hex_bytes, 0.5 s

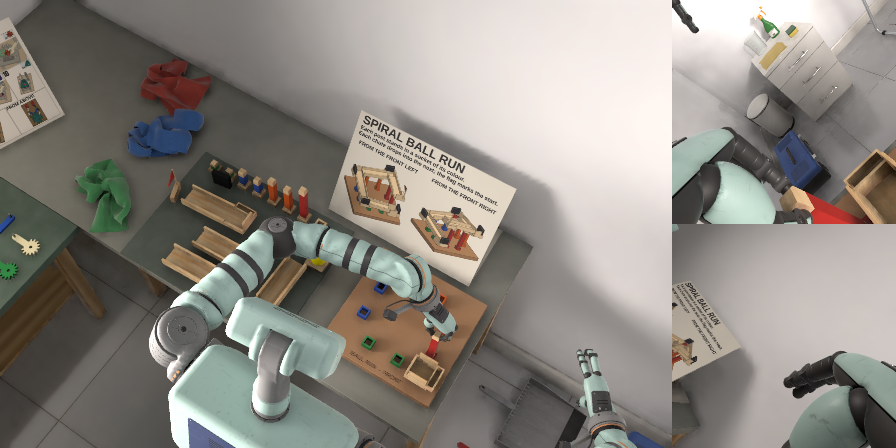R 486 1458 475, 1 82 57, 2 -57 82, 81, tips 13 -10 103, 18 89 104, 3 90 105. L 235 1612 624, 0 100 0, -85 0 52, 5, tips 13 -26 104, 13 -49 106, 5 -37 53. Base. Camera 2501, 1 87 49, 100 -1 0

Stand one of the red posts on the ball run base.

80080080080080080000080080080080080080080080080080A8088318248047FFFFF7ED88E82F7E5779837800800800800800800
